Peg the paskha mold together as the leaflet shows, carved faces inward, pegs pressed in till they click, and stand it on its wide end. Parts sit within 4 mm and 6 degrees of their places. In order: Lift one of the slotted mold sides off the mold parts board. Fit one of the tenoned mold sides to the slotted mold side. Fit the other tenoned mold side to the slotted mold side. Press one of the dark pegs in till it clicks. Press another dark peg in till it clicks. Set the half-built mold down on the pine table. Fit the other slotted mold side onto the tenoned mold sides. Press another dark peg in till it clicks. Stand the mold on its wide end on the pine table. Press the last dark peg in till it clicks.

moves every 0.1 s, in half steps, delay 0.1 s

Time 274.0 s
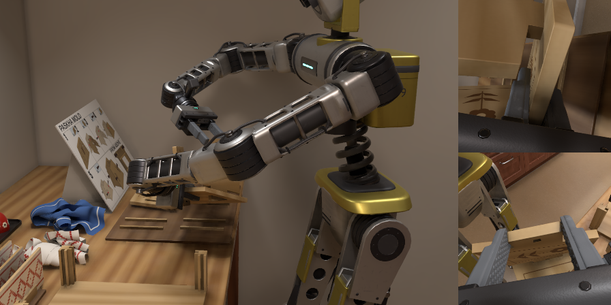C515 R489591602556542429428482433055e500549697 L477624597551547572492586449011e503575517

R502510496
hold
hold
R500500500
hold
R500500500500500500513
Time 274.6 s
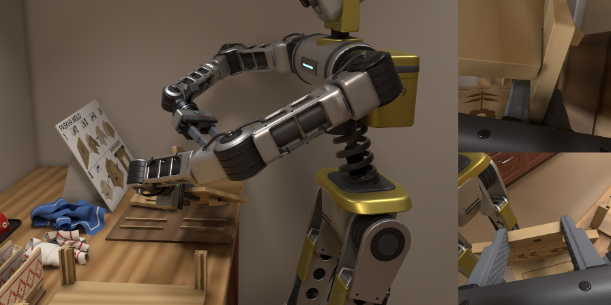C515 R489593601556542429428482433055e499550697 L477624597551547572492586449011e503575517

hold
hold
L500498500502500500500
R500498500
R500490504
R500480506
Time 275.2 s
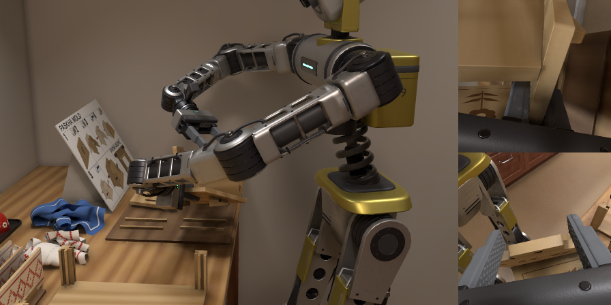C515 R489593601556542429428482433068e499550697 L477624598551547572492586449011e503575517

R497470512
R497464522502500500494
R496474538508502504500
R493492554514502509495
R492516572521504513500
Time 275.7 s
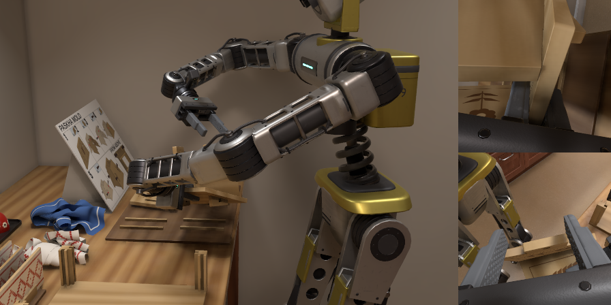C515 R488586608554547430428483433056e503547700 L477624598551547572492586449011e503575517

R490532586525506515495
R489540594529506518500
R489542596529504520495
R489542596529504520500
R489542598531506518495
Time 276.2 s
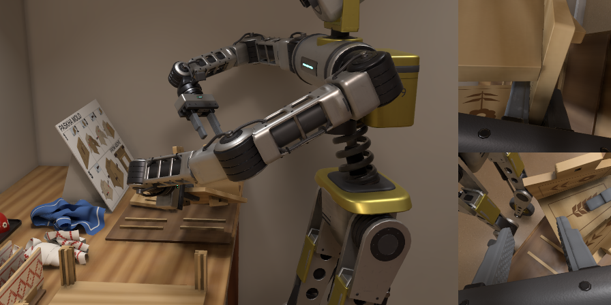C515 R485595632541570442426488433046e516543708 L477624598551547572492586449011e503575517

R489540598531506518500
R487540597531506520496
R487540597529506520500
R487542597529506518500
R487544597531506518500
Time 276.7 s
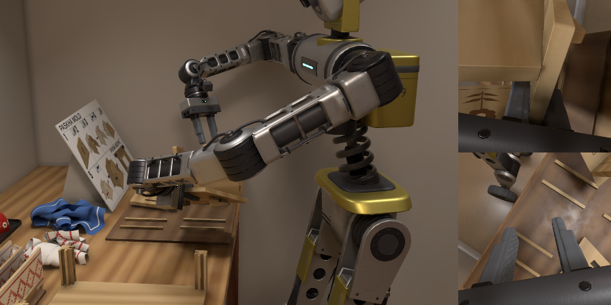C515 R482608661523591464424494436037e532541714 L477624598551547572492586449011e503575517

R489546596531504518500e534500508
R489548594529504518500e534504506 Le500504498
R489550594527506517500
R487552591527506519500
R489556590527506517500
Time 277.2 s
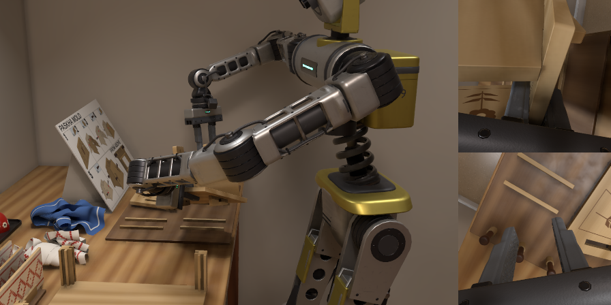C515 R479620685507599487421498438037e538541715 L477624598551547572492586449011e503575517

R490554582525504515500
R492550574523504513500
R493540554517504511500
R494526534512502509500
R497512518
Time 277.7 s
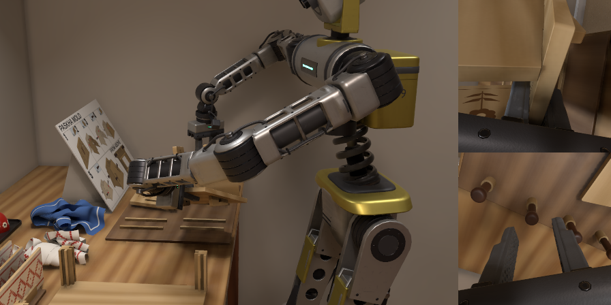C515 R476633704495600508419500441037e539541715 L477624598551547572492586449011e503575517

hold
hold
hold
R502508500
R502516500
R502526498500502500500
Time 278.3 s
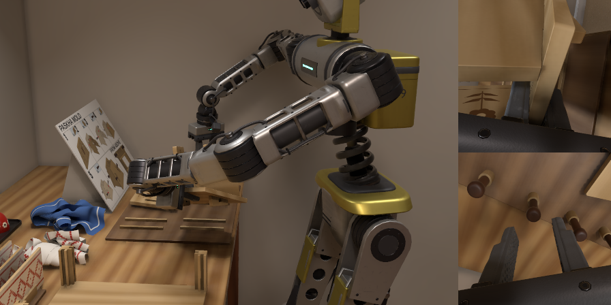C515 R477635705494599508419500441037e539541715 L477624598551547572492586449011e503575517

R500534498
R500534500
R500530500
R500520500
R500512500
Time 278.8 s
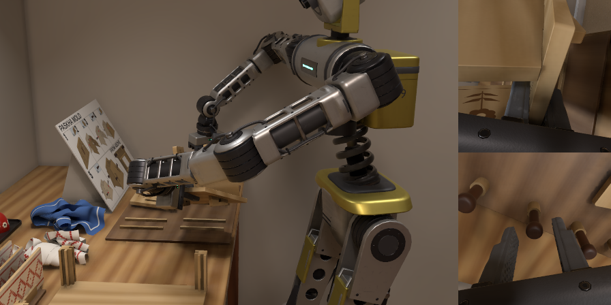C515 R477643705494599508419500442037e535543714 L477624598551547572492586449011e503575517

hold
hold
R500500500500500500463
hold
hold
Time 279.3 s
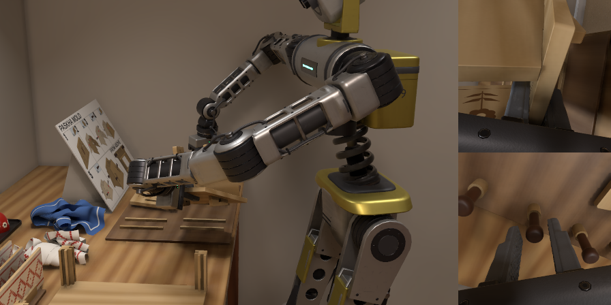C515 R477644705494599508419500442016e534543714 L477624598551547572492586449011e503575517

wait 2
R500492500
R500484500
R500472500
R500464500
R502460500
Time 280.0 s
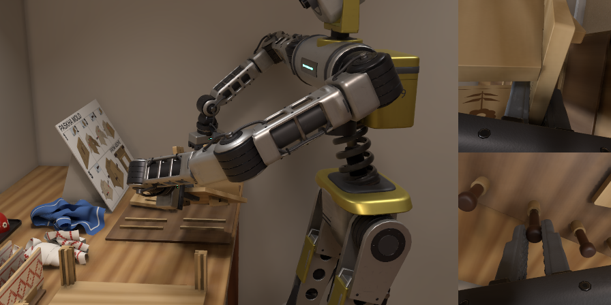C515 R476641705494599508419500442016e536542714 L477624598551547572492586449011e503575517

R500462500
R500470500
R500480500
R500490500
hold
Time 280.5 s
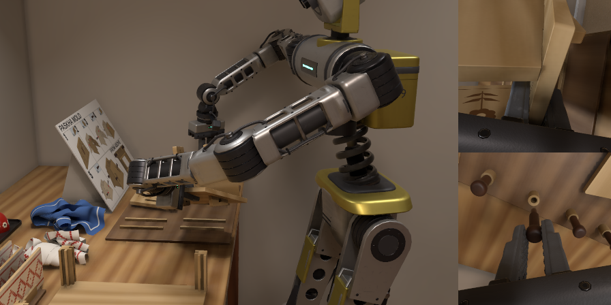C515 R477632705494599508419500442016e540540715 L477624598551547572492586449011e503575517

hold
R499498488496502498500 L500500496500504502500
R497494472490506493500 L498500492500508506500e494488506
R494488456485512489500 L497502488499514510500
R493484442481516485500 L495504482497520512500
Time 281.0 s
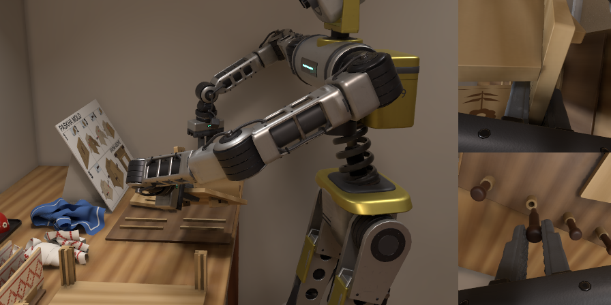C515 R476631702497600505417500444016e539540715 L477625597552549570488585449011e503574517

R491484433477518483500 L495504480497524514500
R490484431475520481500 L495502478497526514500
R488486431473520481500 L495504476497526514500
R490488431473520481500 L493504476497526516500
R490490431475520481500 L493506478497524516500
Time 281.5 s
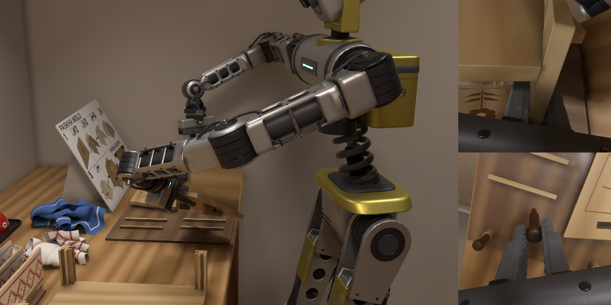C515 R474627685512598483409503458016e530543713 L475626591559558556466581452011e500570523

R487492433475520481500 L493504478497524516500
R487494433475520483500e461504488 L493504476497526514500
R487498433475520483500e461502486 L491504476497526514500
R485500433475520483500 L493504478497526516500
R488504431473520481500 L491504478497524516500
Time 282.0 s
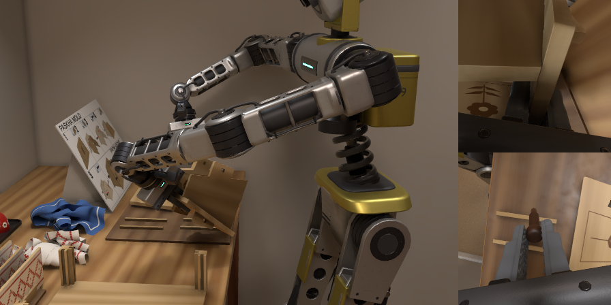C515 R470625664523586455404513476016e517545709 L473628584560570538441571462011e498566528

R488506429473520481500 L491504478497526514500
R488508427475520483500 L493504478497526514500
R486512425475520483500 L491504478497524516500
R486516423475520481500 L491504476497524516500
R486520419475520481500 L491504478497526514500e494482500
